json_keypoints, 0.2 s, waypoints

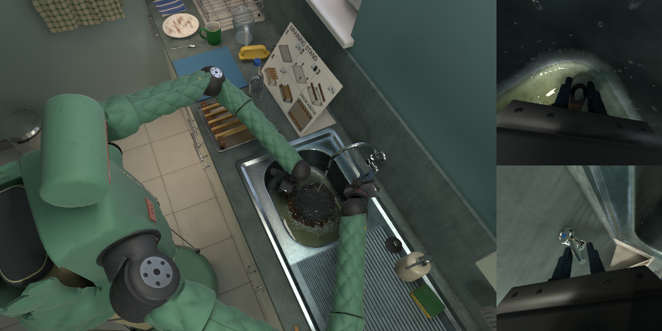R 912 -195 995, 81 49 -31, -55 45 -70, 28. L 681 16 753, -18 25 -95, 80 59 0, 27. Base. Camera 215 -485 2140, 25 42 -87, 86 -50 0
{"right": {"points": [814.6, -254.6, 1032.5, 924.9, -206.0, 1011.5, 898.7, -184.4, 978.0]}, "left": {"points": [702.4, -14.1, 867.5, 699.7, 29.7, 753.3, 661.5, 1.5, 753.3]}, "base": [0.0, 0.0, 0.000]}

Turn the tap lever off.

{"right": {"points": [815.6, -254.8, 1036.1, 925.8, -206.1, 1014.6, 899.5, -184.5, 981.3]}, "left": {"points": [702.5, -14.3, 867.0, 688.8, 21.1, 752.7, 672.7, 9.3, 752.7]}}
